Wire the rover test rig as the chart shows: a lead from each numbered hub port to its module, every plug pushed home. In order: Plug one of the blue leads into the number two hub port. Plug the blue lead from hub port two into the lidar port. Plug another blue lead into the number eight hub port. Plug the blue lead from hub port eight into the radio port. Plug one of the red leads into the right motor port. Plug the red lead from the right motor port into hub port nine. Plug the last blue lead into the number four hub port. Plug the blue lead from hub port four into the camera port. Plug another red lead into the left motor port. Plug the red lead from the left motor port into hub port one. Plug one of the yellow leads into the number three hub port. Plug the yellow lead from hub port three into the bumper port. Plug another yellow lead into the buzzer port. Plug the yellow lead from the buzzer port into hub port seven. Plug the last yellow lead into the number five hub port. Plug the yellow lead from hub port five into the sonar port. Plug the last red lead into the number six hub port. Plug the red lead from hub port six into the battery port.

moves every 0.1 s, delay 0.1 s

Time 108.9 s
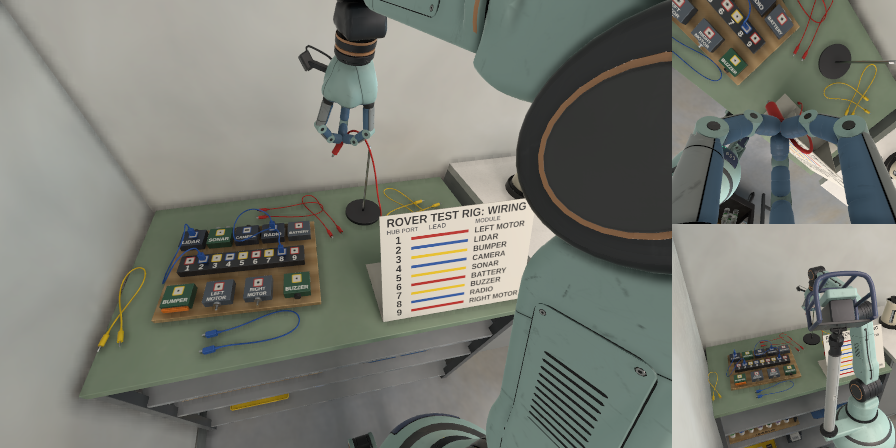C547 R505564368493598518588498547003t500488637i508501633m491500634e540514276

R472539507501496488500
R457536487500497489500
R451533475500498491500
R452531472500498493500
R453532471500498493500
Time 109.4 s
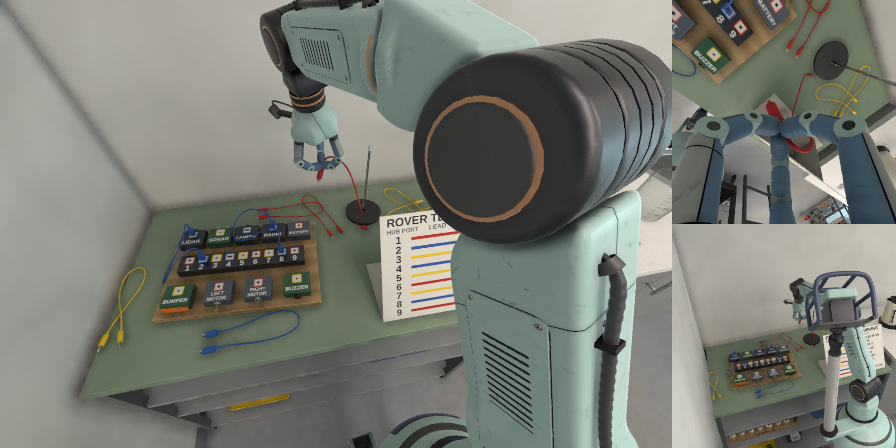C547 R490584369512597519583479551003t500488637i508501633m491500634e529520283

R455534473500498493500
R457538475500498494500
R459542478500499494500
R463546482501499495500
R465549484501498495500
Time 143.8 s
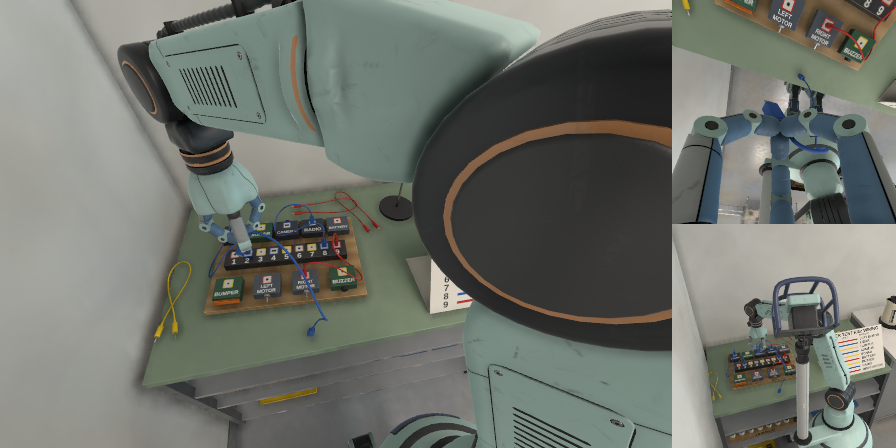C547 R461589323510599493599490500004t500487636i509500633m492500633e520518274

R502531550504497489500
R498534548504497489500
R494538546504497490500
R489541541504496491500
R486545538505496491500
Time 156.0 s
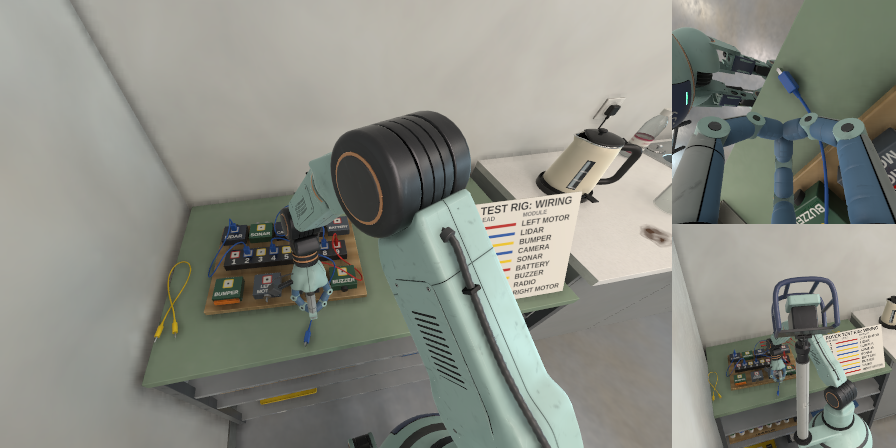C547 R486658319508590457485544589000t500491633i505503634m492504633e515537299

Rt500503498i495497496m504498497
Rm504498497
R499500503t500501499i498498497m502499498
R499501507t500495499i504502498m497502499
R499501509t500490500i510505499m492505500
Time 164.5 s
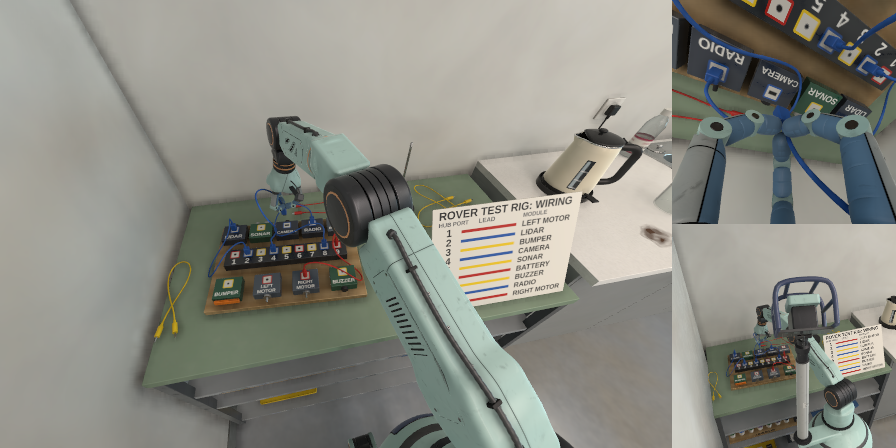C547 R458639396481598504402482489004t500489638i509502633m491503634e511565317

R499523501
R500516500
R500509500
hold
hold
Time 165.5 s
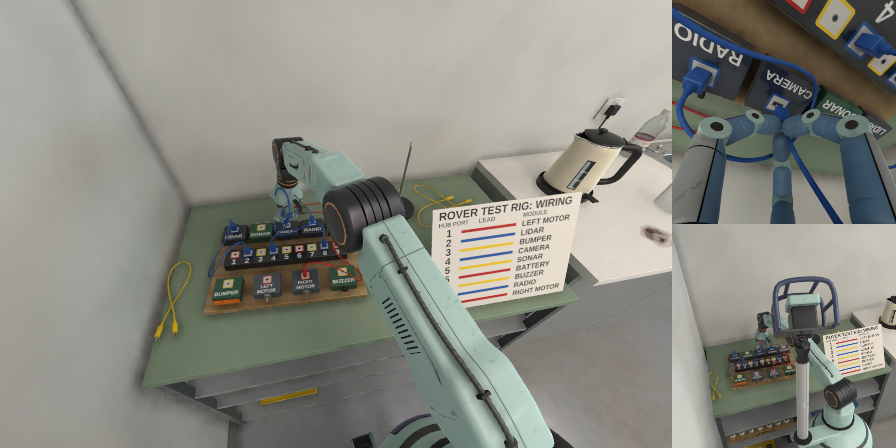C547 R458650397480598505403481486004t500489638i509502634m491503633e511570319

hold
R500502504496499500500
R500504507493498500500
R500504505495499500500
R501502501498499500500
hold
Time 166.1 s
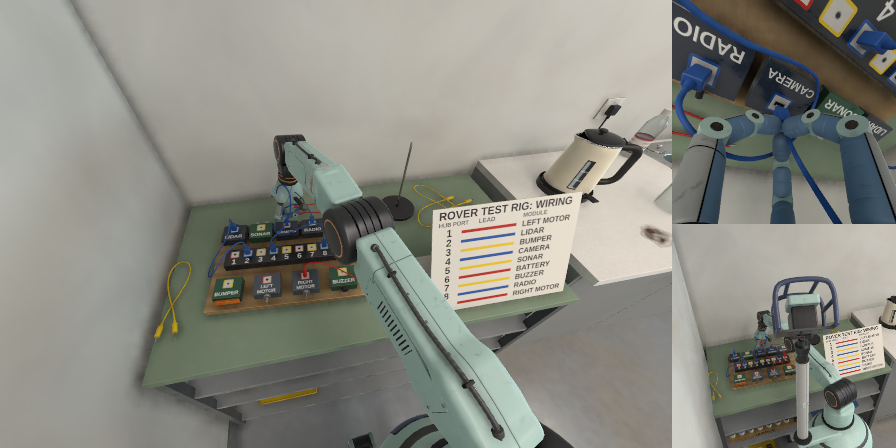C547 R458651399480598498403480486004t500489638i509502634m491503633e510585322

R500500500
hold
hold
hold
R500501500501501500500
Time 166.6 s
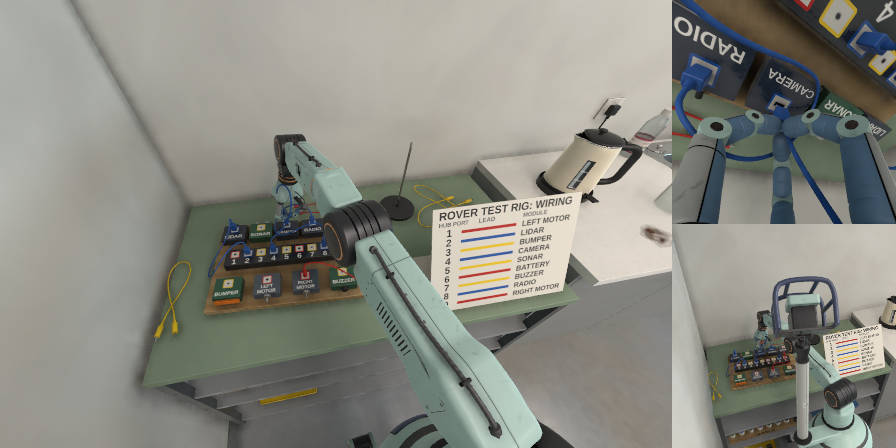C547 R458651399480598498403480485004t500489638i509502634m491503633e510586323

R499503500502501500500
R499504499
R500504500
R500505501
R500506501
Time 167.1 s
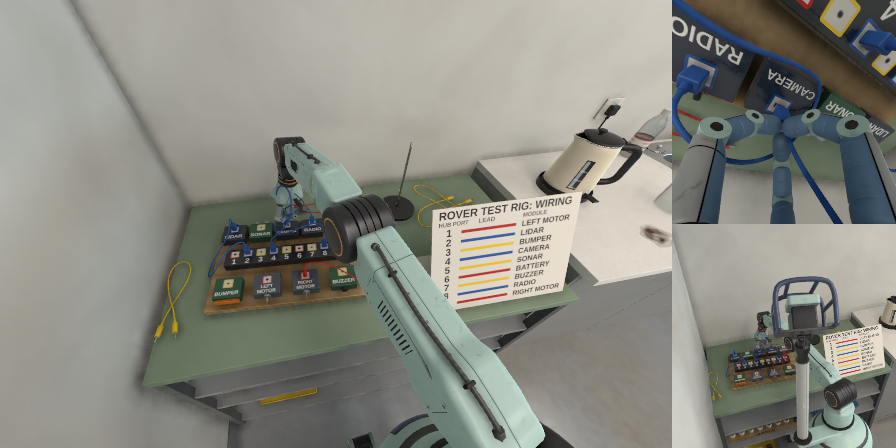C547 R457652399480598500403480486004t500489638i509502633m491503633e510582322

hold
hold
hold
R500506500
R500509500
R500511500
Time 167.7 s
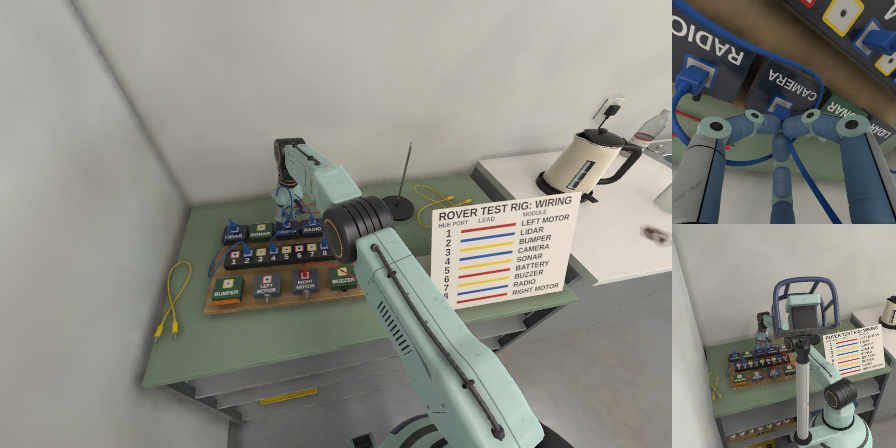C547 R457654399480598500403480486005t500488638i509502633m491502633e510583323

R500512500t500495500
R499513500
R499514500t500495500
Rt500495500
R500507500t500499499i495500499m505500499
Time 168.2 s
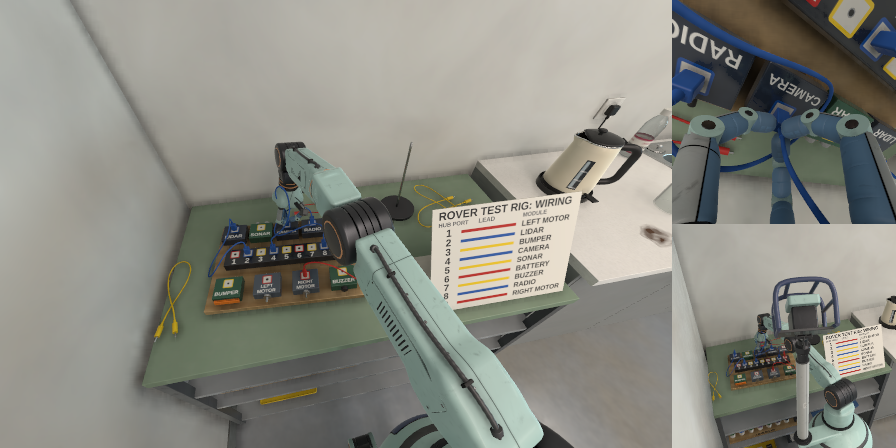C547 R457656399480598500403480486008t500483638i509501631m491501632e510584323

Rt500503498
hold
hold
R500503500t500502495i506507501m494507501
R500499500t500495494i512511501m488511501
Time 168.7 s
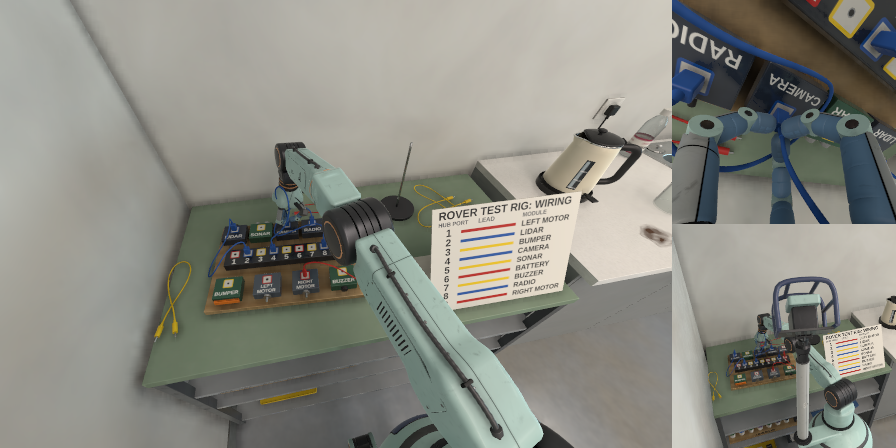C547 R457656399480598500403480486007t500483637i509501632m491501632e510584323

Rt500494495i514513501m486513501
R500498500t500494499i510508501m490508501
R500497500t500498501i502502500m497502500
R500494501t500500501i498498500m501498500
R502489501t500503500i500499499m500499499
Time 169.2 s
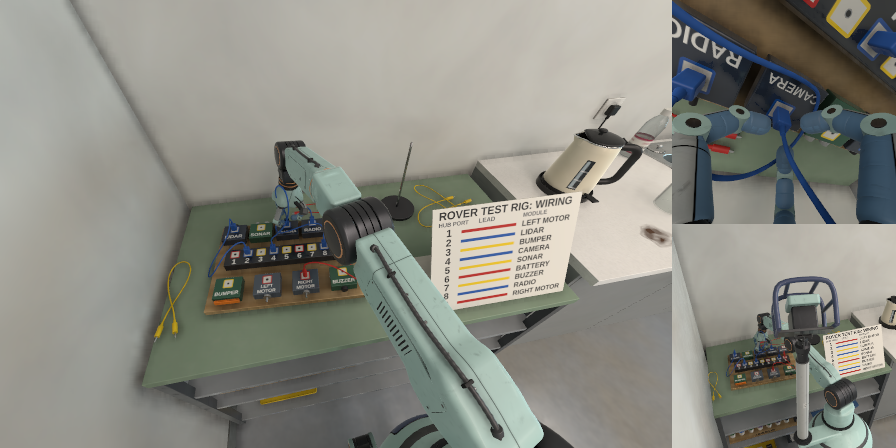C547 R457655399480598500403480486031t500478632i520512632m479513633e510584323

R504482500t500505499i498498498m503498498
R508473500t500506498i496497497m505497497
R511470501t500506497i493496496m508495496
R508480501
R502493500t500494502i502501503m498501503
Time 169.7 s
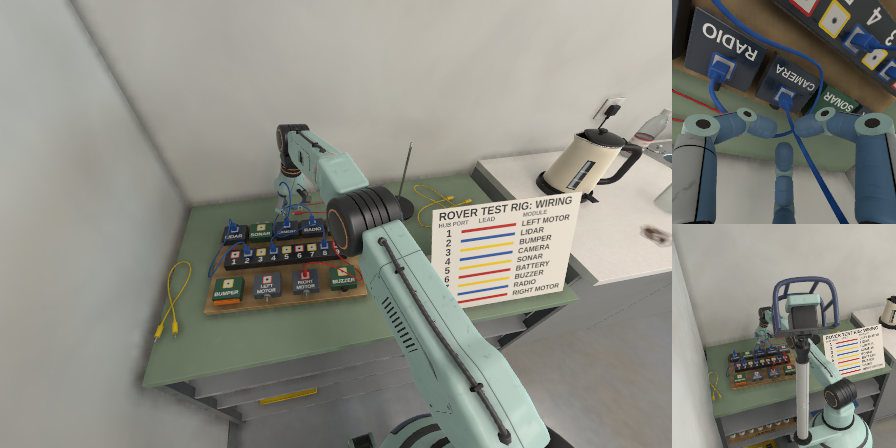C547 R461643400480598500403480486018t500485630i515509629m485509629e512577322

Rt500493503
hold
R500500500
R500501500
R499507500
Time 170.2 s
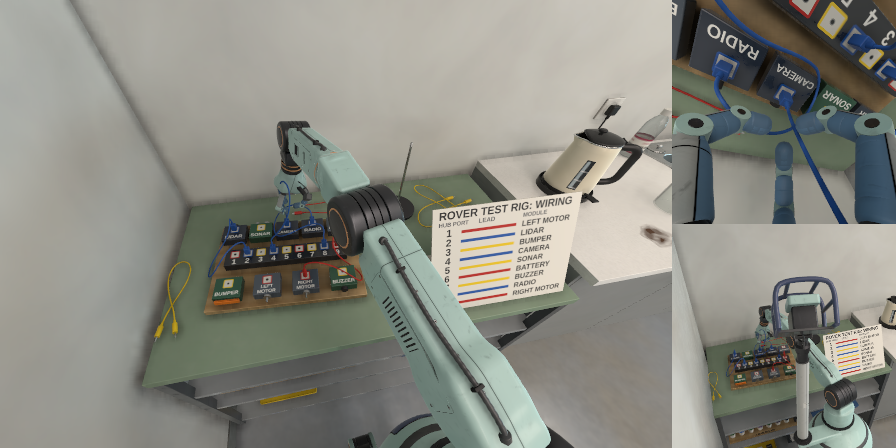C547 R461642400480598500403480486026t500479632i518510633m482510633e512576322

R497513500
R496516500501499500500
R497515500
R497515500
R497516499
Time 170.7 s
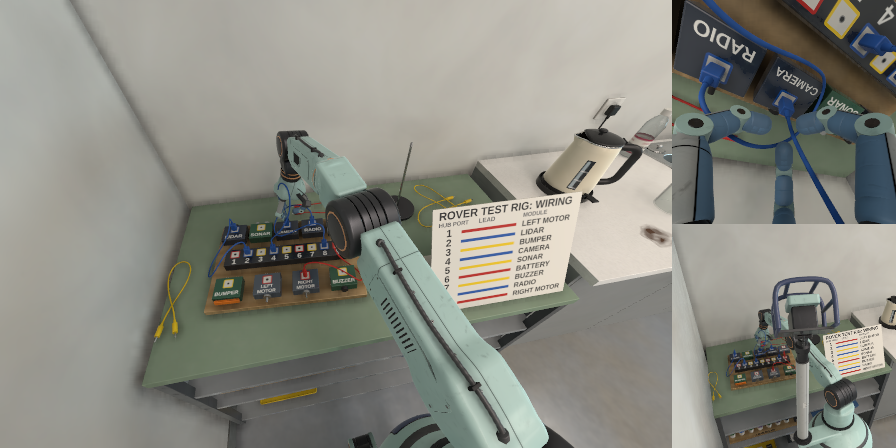C547 R459650400480598500403481485027t500478633i518511633m482510633e511579322

R497516500
R497514500
R498509500
hold
hold
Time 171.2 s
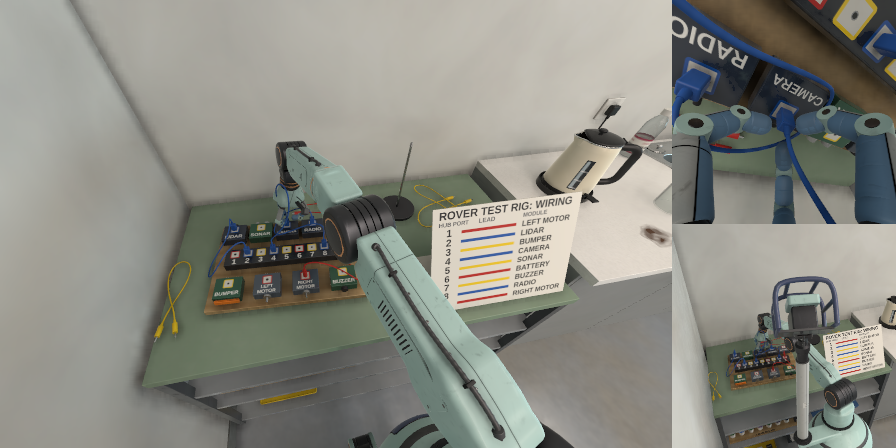C547 R458656399480598500403481485027t500478633i518511633m482510633e510582323

hold
Rt500506500i496498500m505497500
hold
Ri496497500
Rt500504500i495497500m505497500
Rt500504500m505497500
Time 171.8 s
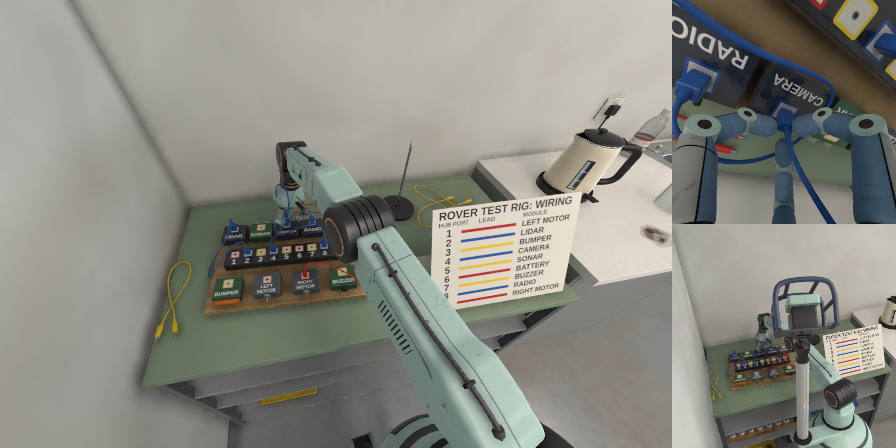C547 R458656399480598500403481485015t500485633i514508633m487508633e510582323

Ri495498500m505497500
Rt500504500i495497500m505497500
Rt500504500i495497500m505497500
Rt500505500i500500499m501500499
R500501500t500505500
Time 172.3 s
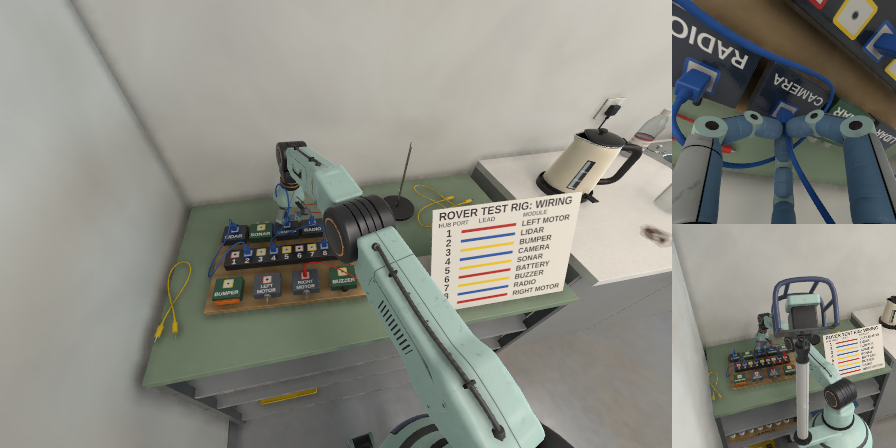C547 R458656399480598501403481485004t500491633i510505634m492504634e510582323

Rt500505500
Rt500501500i499500499m501500499
Rt500501499i496498498m504497498
Rt500503497i492496496m507495495
Rt500505496i491495495m509494494
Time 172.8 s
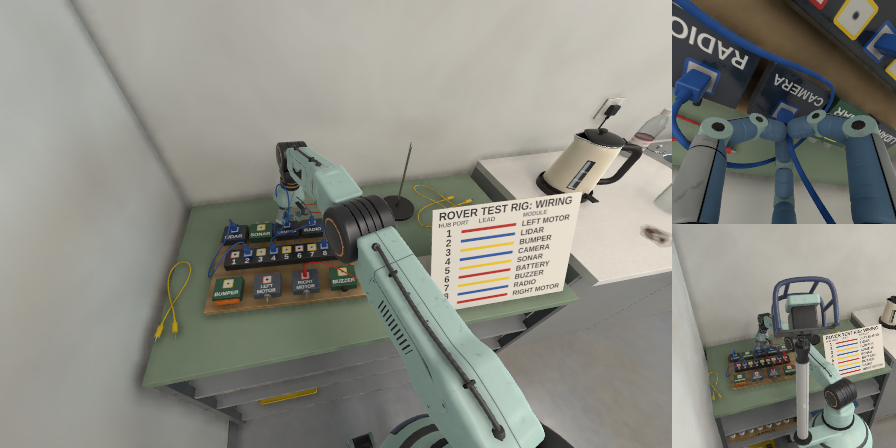C547 R458656399480598500403481485002t500494632i510506632m492505633e510582323

hold
Rt500504497i493496496m508496495
Rt500503497i494497496m507496495
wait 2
Rm507497496
hold
R499501500
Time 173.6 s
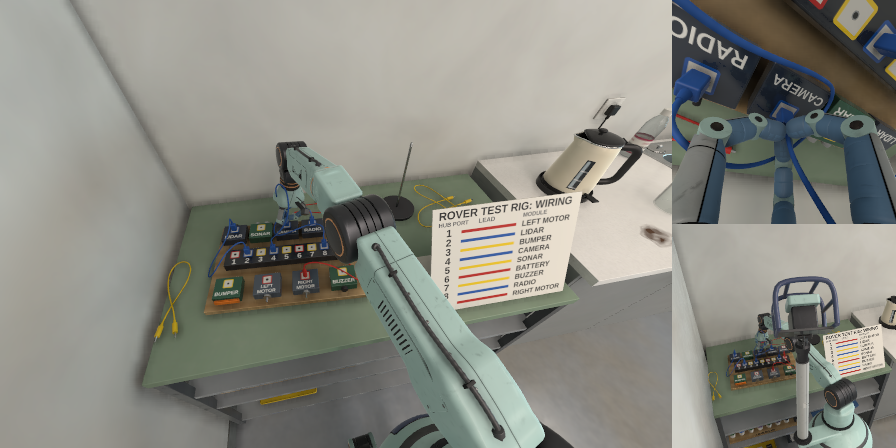C547 R458656399480598500403481485002t500493632i510505633m492504633e510582323

R497502500
R497504500
R498506500t500505498i493496496m508496495
R499508500t500505497i492496495m508496494
R499511500m509495494
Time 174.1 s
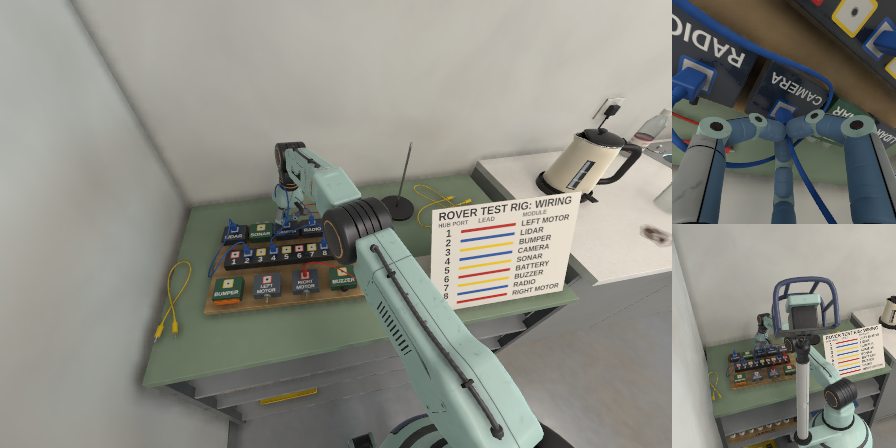C547 R457656400480598501403480485002t500493632i510505632m492504633e510584323

R499511500
R499511500
hold
hold
R499505500t500503498i493496496m507496495
R499500500t500496500i499500498m500500498
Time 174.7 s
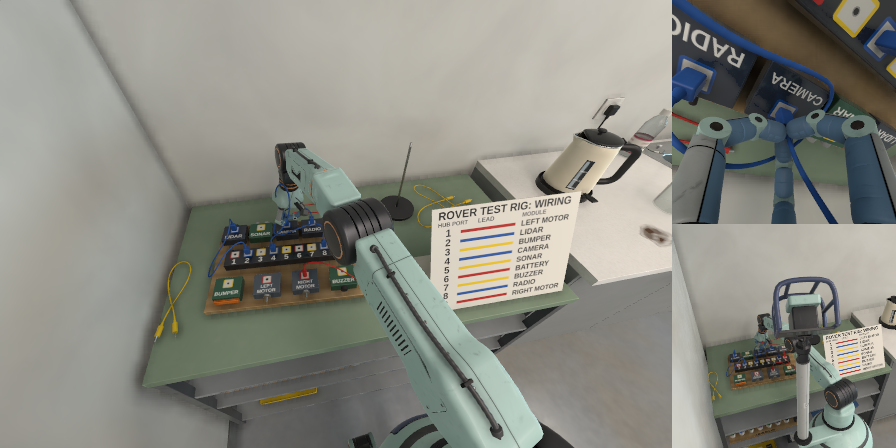C547 R457656400480598501403480485003t500493631i510505632m492504633e509584323

R499499500t500488501i506504500m492505500
R500498500t500486502i508506501m489507500
R500496500t500486503i509506502m489507501
R500495500t500493501i505503501m494504501
R501489500t500498499m498501500
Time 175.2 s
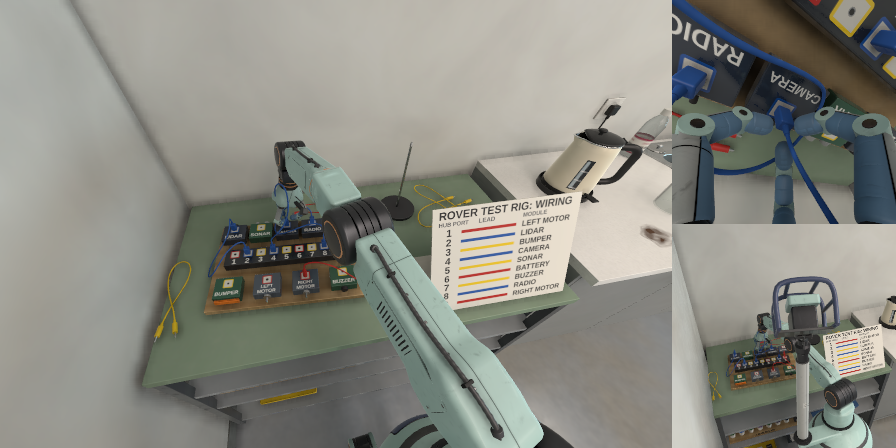C547 R457655399480598500403481485028t500478633i518511633m481511632e510583323

R504482501t500501499
R508473501
R511469501
R508479501
hold
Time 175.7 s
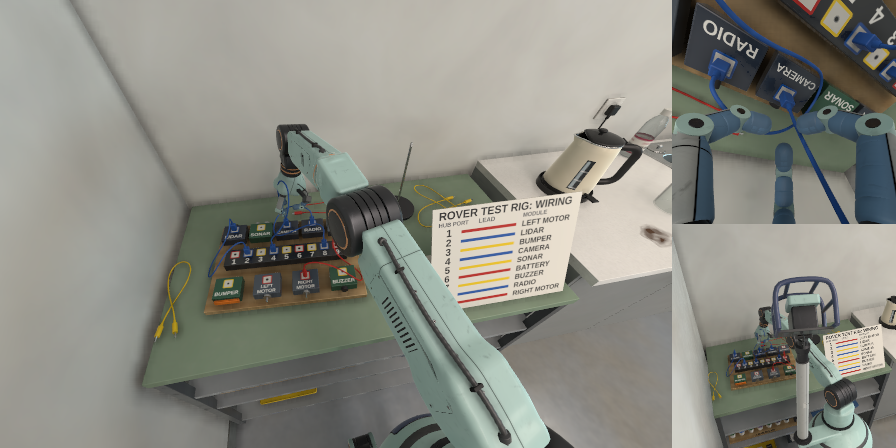C547 R461642400480598501403480485027t500478632i519511633m481511632e512576322

hold
hold
hold
R517489508
R535478515t500502499i497498498m503498499
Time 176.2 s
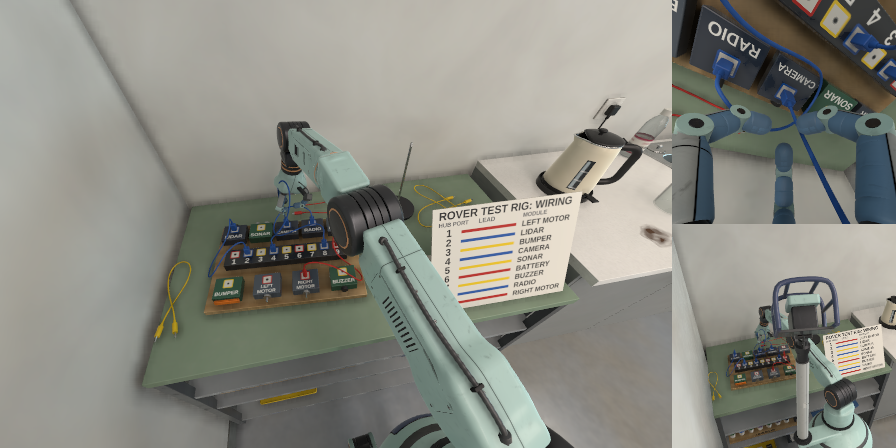C547 R462642400480598500403481484027t500479632i519511633m481511632e512576322

R544472515t500502500i498499500m502499500
R547472512499501499500t500502499i497498499m502499499
R551486512500505498500t500503499i495497498m504498498
R554504514500509498500t500501500i499499500m501499500
R556511515501511498500t500502500i497498499m503498499
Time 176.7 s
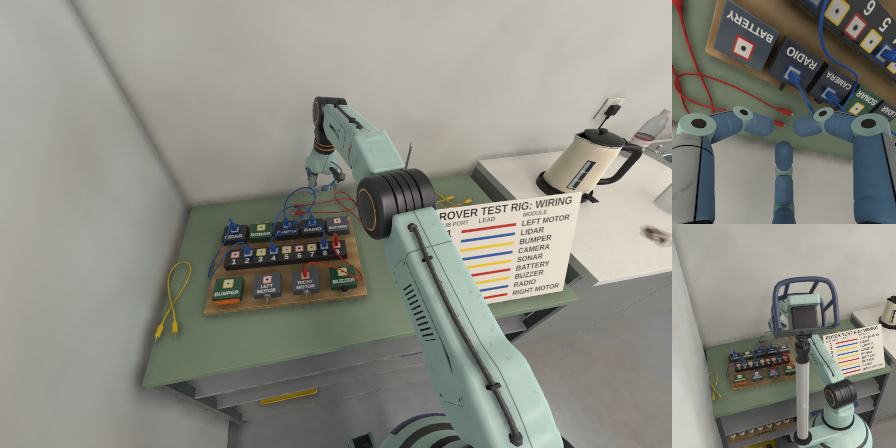C547 R491632410482598502402482492019t500482631i514508631m485509631e527568325

R556512515501511497500t500499501i502501502m499501502
R557513513502512497500
R552514510502511497500
R533509506
R511503502501502499500m499500500
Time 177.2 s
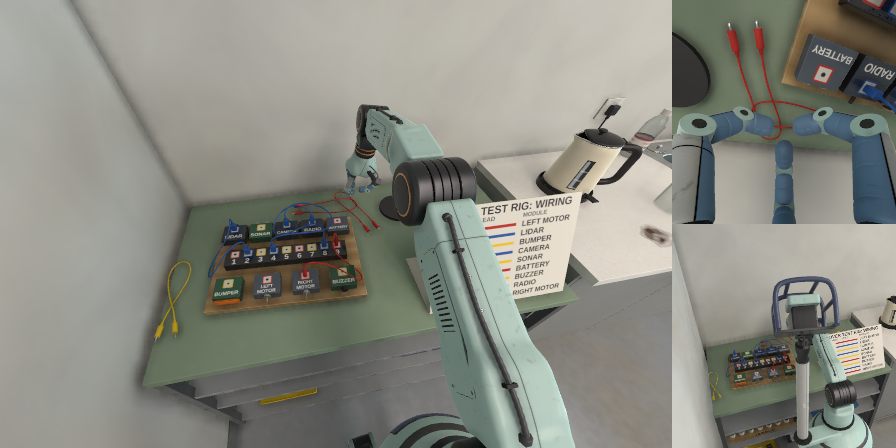C547 R518638416487599507401486510021t500481632i516509633m484509633e539565327

R500501500
hold
hold
hold
hold
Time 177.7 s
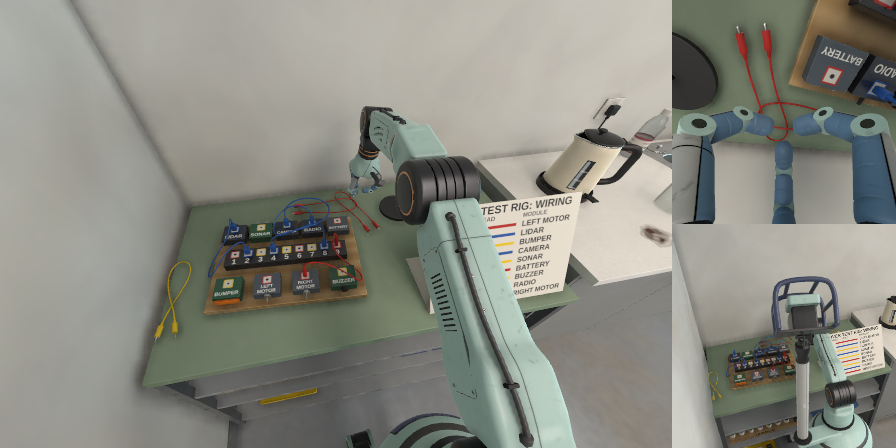C547 R518639416487599508401486510022t500481632i516509633m484509633e539564326

B500504500
B500511500
B501518500
B501524500
B501528500
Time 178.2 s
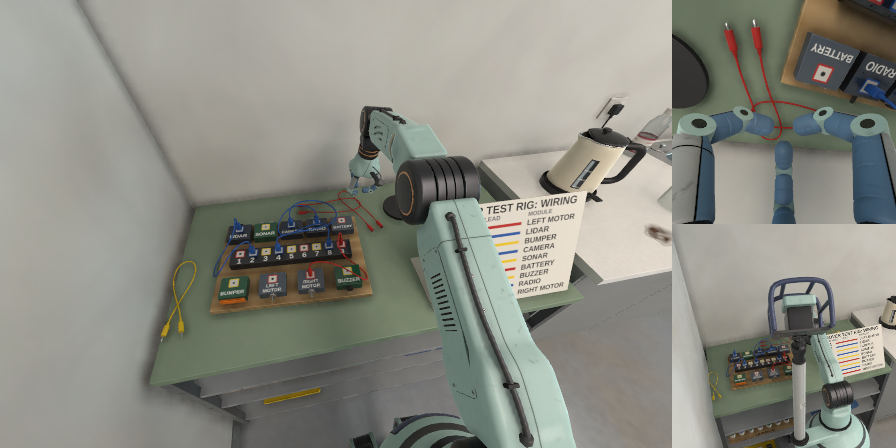C547 R518638416487599508401486510022t500481632i516509633m483509633e540564326

B501531500
B501533500
B500532500
B500529500
B501525500
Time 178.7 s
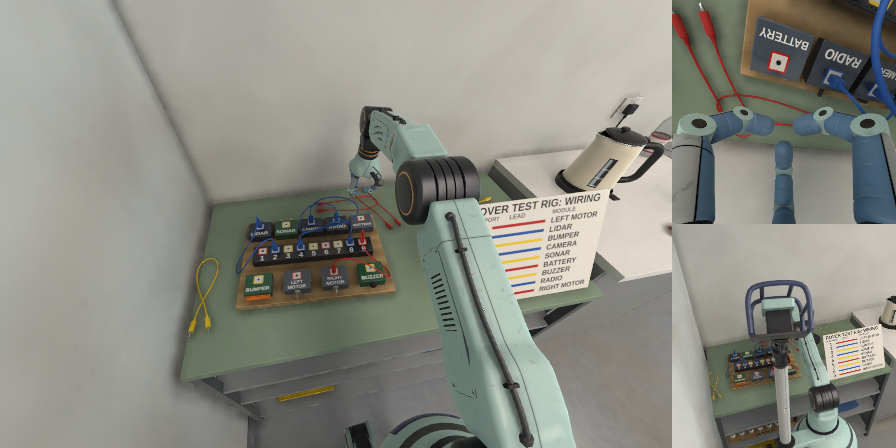C547 R518638416487599508401487510022t500481632i516509633m483509633e541564326

B501519500
B500512500
hold
hold
hold
